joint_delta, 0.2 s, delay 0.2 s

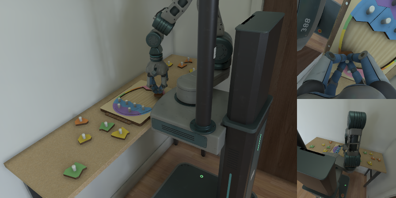R joints 101 -122 10 135 0 35 39, 283 -66 853, 0 0 -100, 95 -30 0, 9, tips 0 -12 157, 15 0 157, 0 15 157, -13 0 157. Torso joints 566. Base. Camera -339 800 1454, 53 -67 -52, -81 -58 -8

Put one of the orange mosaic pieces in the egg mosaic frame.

R499501516503500480510491t500507497i489500494m501488494r510500495 B500500500
